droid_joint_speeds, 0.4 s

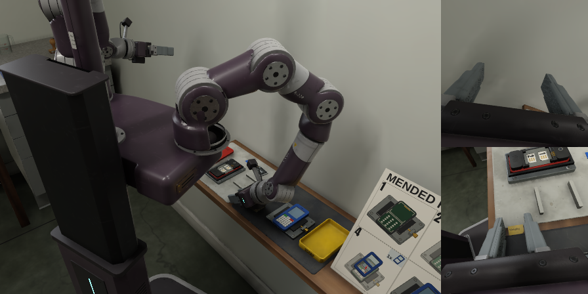R joints 48 68 47 88 83 43 -31, 256 -180 16, 26 72 -64, 94 -33 1, 32. L joints 35 -4 63 106 -59 -65 -152, 461 255 350, 90 -32 -29, -25 -93 26, 94. Torso joints 840. Base. Camera -519 -596 821, 70 43 -57, 52 -85 0

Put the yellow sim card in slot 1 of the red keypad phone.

[0.00, -0.01, 0.00, 0.01, 0.01, 0.00, 0.00, 0.77, 0.00, 0.00, 0.00, 0.00, 0.00, 0.00, 0.00, 0.00, 0.000, 0.000, 0.000, 0.000]
